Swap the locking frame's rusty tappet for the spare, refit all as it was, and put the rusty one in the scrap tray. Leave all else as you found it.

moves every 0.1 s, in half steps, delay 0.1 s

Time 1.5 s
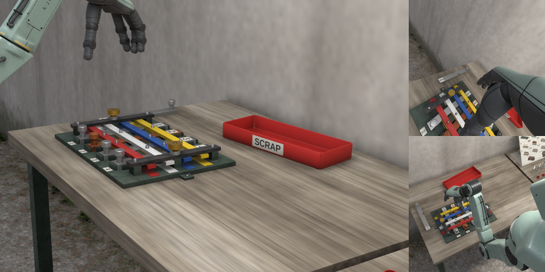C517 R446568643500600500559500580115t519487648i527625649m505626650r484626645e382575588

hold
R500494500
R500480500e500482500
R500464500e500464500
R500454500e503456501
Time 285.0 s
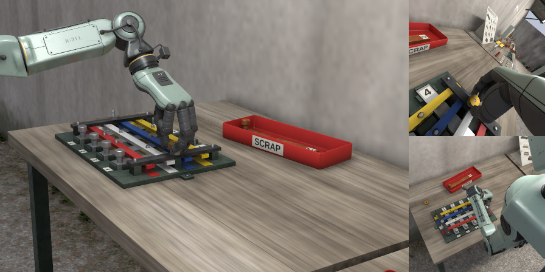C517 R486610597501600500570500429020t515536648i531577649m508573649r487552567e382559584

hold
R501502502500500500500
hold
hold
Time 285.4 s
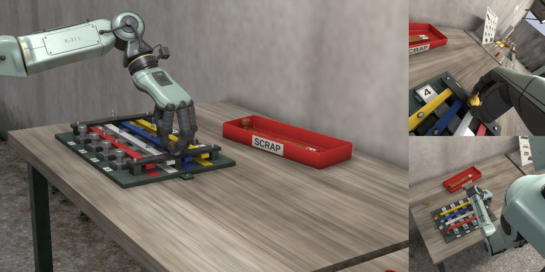C517 R485610597501600500571499429020t516536648i531577650m508573648r487552567e381559583

hold
R500500500500500500500
hold
hold
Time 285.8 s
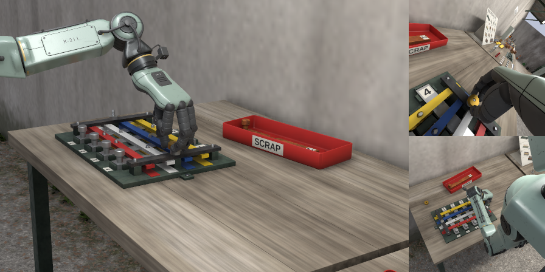C517 R485610597502600500571498430020t516536648i531578650m508572648r487552567e380560583

hold
R500500500500500500500
hold
Ri496483494m499496499
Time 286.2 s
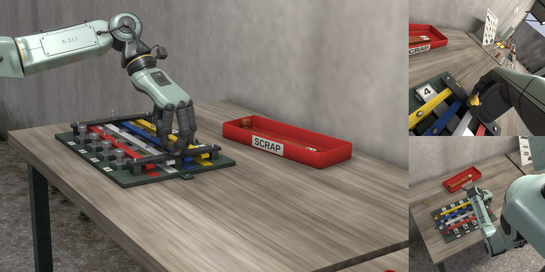C517 R485610597502600500572498430019t518536648i531578650m508570647r487552567e379560583

hold
Rt514524492m500501501
hold
R506500504501500502500t510517495i499488496
R510500509501496504500t503505499i500496499m500499500
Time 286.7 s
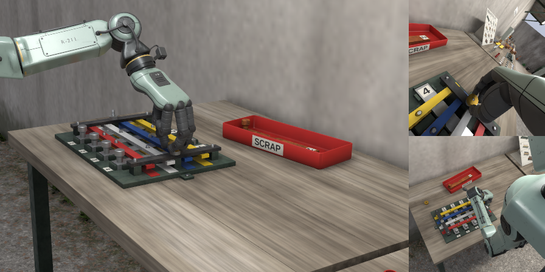C517 R485610596502600500572498430019t519536648i529578650m507569648r487552567e379560583

R513500512501490504500t500499500i500501500
R511500511501486502500m500500499
R508500510501484502500t503500500i500501500m500501499
Ri500501500m500502500
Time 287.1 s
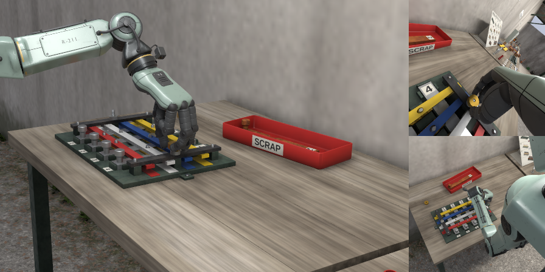C517 R486610597500600500578500437022t517533648i529580650m507569647r487552567e379560582

R506500509500496500500t503498500i500503500m500505500
Rt503494500i500508500m500513501r500498504
Rt502492500i501508500m501518502r500498506
R501502504501498502500i501504500m502516502r500499506
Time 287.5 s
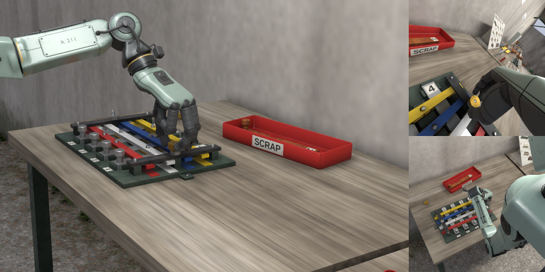C517 R487610598501600500579499438038t520528648i529587650m507582648r487550571e380560582

Rt500498500i501500500m501505501r500499507
Rt499501500i501498500m500499501r500499506
Ri501498500r500499505
Rm500498500
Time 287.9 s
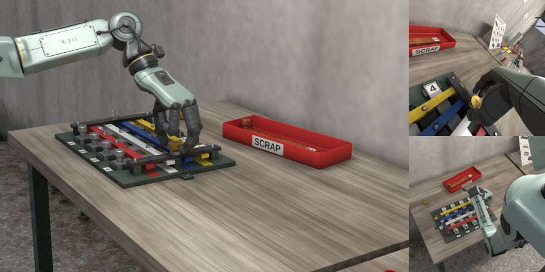C517 R486610598500600500579500439041t519526648i531586650m508587650r487549579e379560582

Ri500499500
R500502500
R500502500
R500502500
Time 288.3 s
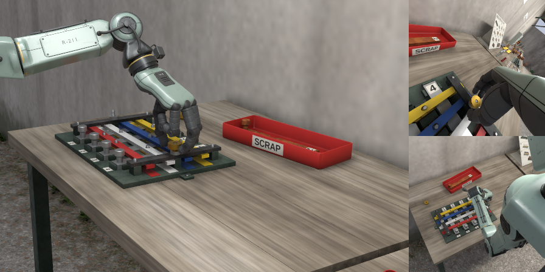C517 R486611598500600500579500439040t519526648i531586650m508586650r487549580e380560582

hold
hold
R500496500
R498482501
R499468503t500499500i500501500m500501500
